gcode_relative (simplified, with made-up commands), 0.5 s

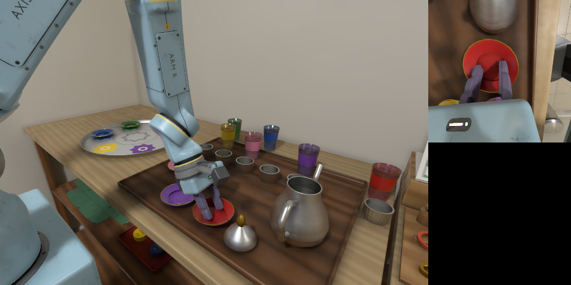R 385 -184 28, 2 -43 -90, -100 -6 0, 31. Base. Camera 104 -438 346, 70 60 -39, 65 -76 0

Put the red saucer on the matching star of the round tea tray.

G91 G1 X22.9 Y41.2 Z39.6 A0.0 B0.0 C6.3 S33.6
